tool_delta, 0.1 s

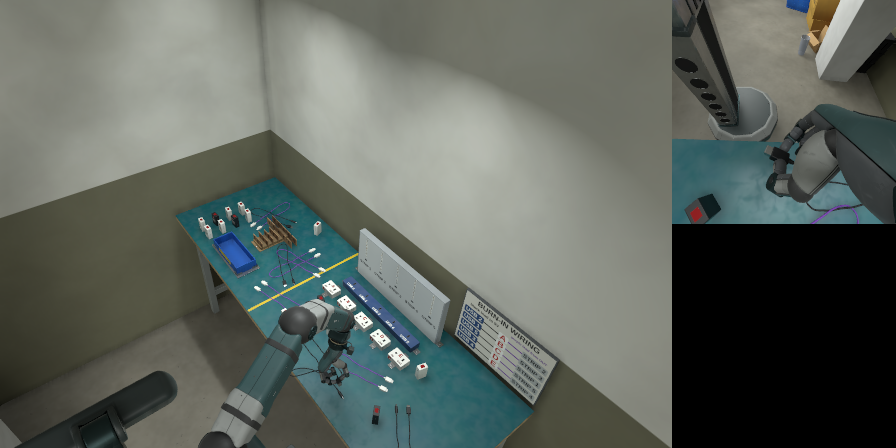R 25 1465 889, 43 85 -30, -90 39 -18, 7, tips 17 29 106, 19 56 109, 7 45 66. Base. Camera 1617, 1 65 76, 100 -1 0

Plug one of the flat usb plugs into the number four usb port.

R497497500503504517497t500501499i501496498m500500499 B500500500
